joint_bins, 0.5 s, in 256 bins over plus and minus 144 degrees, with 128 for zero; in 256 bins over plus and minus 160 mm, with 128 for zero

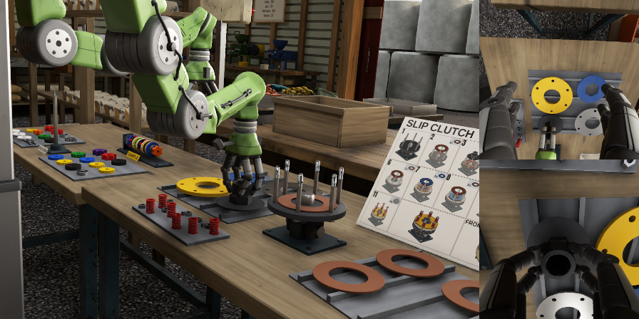R joints -24 23 6 73 135 127 70, 524 3 878, 0 0 -100, 1 100 0, 27, tips 19 -22 145, 18 21 146, -18 21 146, -18 -23 147. L joints 9 7 63 45 117 151 -72, 562 270 1036, 0 0 -100, 100 -1 0, 126, tips 18 74 147, 18 -74 147, -18 -74 147, -18 74 147. Torso joints 803. Base. Camera -318 -1005 1250, 62 75 -22, 78 -63 6

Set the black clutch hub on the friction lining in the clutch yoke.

128 128 130 129 126 131 126 25 128 136 123 128 119 120 128 119 120 128 137 119 128 128 128 128 128 128 128 255 128 128 128 128 128 128 128 128 128 128 128 128 128 128 128 128
